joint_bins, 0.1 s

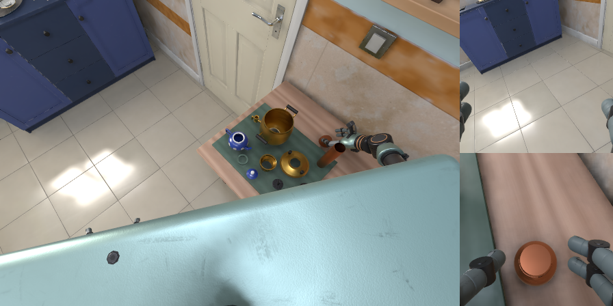R joints -5 40 50 98 -34 11, 437 -559 61, 63 13 -77, 24 -97 4, 62, tips 0 -40 146, 12 39 147, -12 40 147. L joints -50 15 92 45 26 49, 250 373 104, 88 21 -42, 8 -95 -30, 126, tips 0 75 145, 12 -74 147, -12 -74 147. Torso joints 888. Base. Camera 108 -15 867, 40 -9 -91, -22 -98 0

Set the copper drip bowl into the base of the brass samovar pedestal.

134 125 118 133 126 117 127 128 128 128 128 128 128 128 128 128 128 128 128 128 128 128 255 128 128 128 128 128 128 128 128 128 128 128 128 128
